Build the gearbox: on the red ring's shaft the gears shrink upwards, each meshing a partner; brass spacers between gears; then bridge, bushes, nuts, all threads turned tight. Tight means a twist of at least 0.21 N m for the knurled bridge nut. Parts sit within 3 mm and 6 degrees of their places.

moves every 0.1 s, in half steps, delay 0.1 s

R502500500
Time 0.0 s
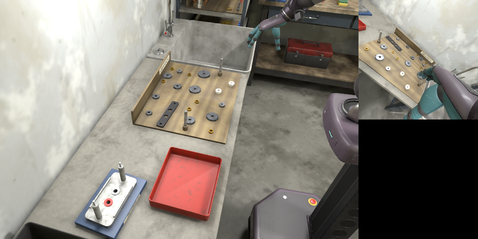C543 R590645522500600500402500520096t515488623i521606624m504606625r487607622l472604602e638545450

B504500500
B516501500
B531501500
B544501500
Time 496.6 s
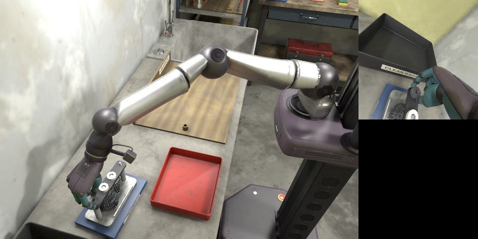C543 R440678358500600500441500419004t501533625i529558625m507545569r490541562l478541556e526610433

Rt511508498i493492496
Rt512509498i493492496
Rt513510497i494491496
Rt513511497i495490496
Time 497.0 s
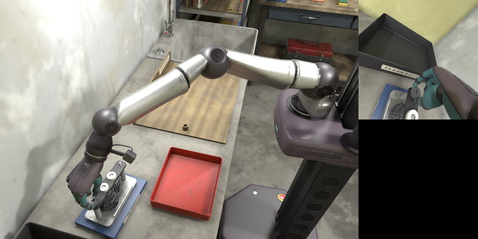C543 R440678358500600500441500419010t506529625i523562625m507545569r490541562l478541556e526610433

Rt511512496i495489496
Rt509513496
Rt503499500i497501500
Rt502497500i500504500
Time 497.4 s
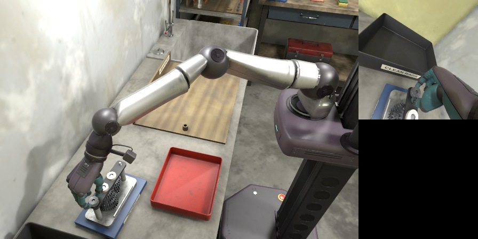C543 R440678358500600500441500419013t514527625i515564625m507545569r490541562l478541556e526610433

Rt501496500i500505500
Rt496498500i504503500
Rt490501500i510499500
Rt485505500i514495500
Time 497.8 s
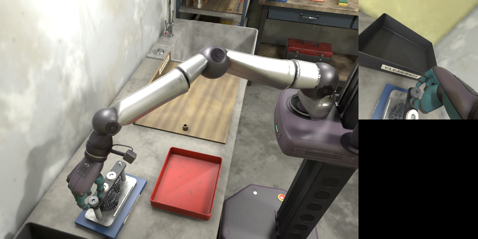C543 R440678358500600500441500419019t512523625i518569625m507545569r490541562l478541556e526610433

Rt487508500i513492500
Rt494509499i505492499
Rt504511499i498490498
Rt509512499i493488497
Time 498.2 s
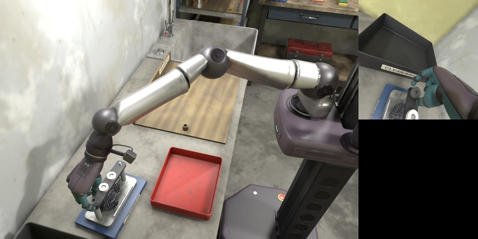C543 R440678358500600500441500419006t498532625i531560625m507545569r490541562l478541556e526610433

Rt511507500
hold
Rt510505499i494492497
Rt511506498i494492496
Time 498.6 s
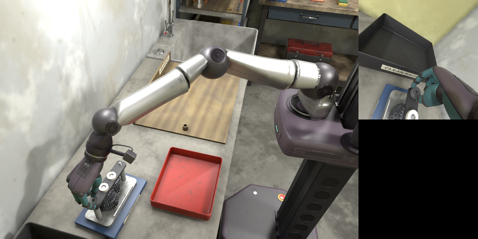C543 R440678358500600500441500419003t502534625i529558625m507545569r490541562l478541556e526610433

Rt511507498i493492496
Rt512508498i494491496
Rt512510497i494491496
Rt511511497i494490496
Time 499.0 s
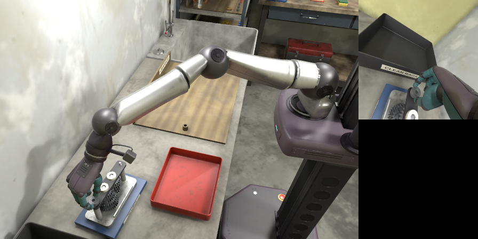C543 R440678358500600500441500419010t508529625i522563625m507545569r490541562l478541556e526610433

Rt510512496
Rt504499500i496500500
Rt502497500i499503500
Rt501496500i500505500
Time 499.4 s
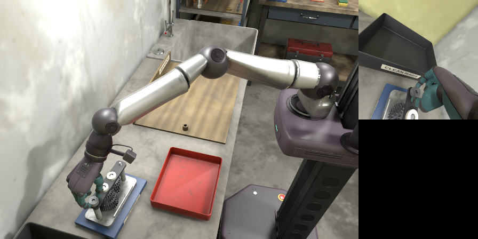C543 R440678358500600500441500419014t514526625i515566625m507545569r490541562l478541556e526610433

Rt498497500i502503500
Rt492499500i507501500
Rt487504500i513496500
Rt486507500i514493500
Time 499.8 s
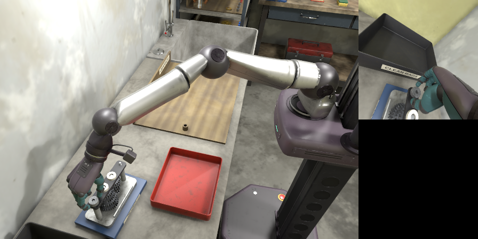C543 R440678358500600500441500419019t509523625i520569625m507545569r490541562l478541556e526610433

Rt491508500i509492500
Rt500510500i501491499
Rt507512499i494489497
Rt510513498i493488496
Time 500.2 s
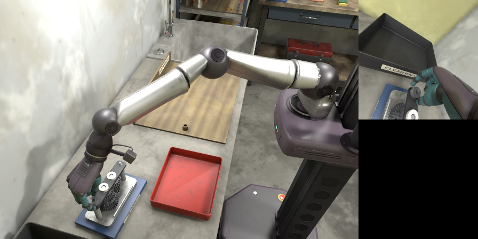C543 R440678358500600500441500419004t499533625i531558625m507545569r490541562l478541556e526610433

Rt511508499i494491497
Rt511507499i495492497
Rt511507499i494492497
Rt512508498i494492496
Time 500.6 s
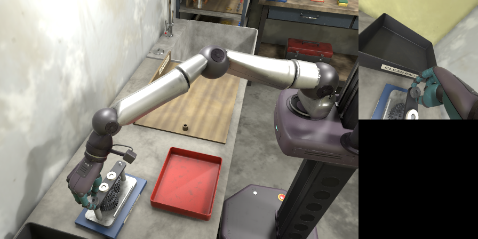C543 R440678358500600500441500419005t502532625i528559625m507545569r490541562l478541556e526610433

Rt512509497i493492496
Rt512510497i493491496
Rt512512496i494490496
Rt511513496i496489496
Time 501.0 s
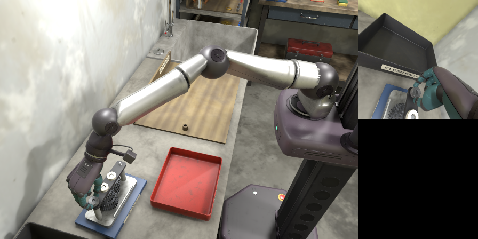C543 R440678358500600500441500419012t509528625i520563625m507545569r490541562l478541556e526610433

hold
Rt503499500i498502500
Rt501496500i499505500
Rt500496500i500504500
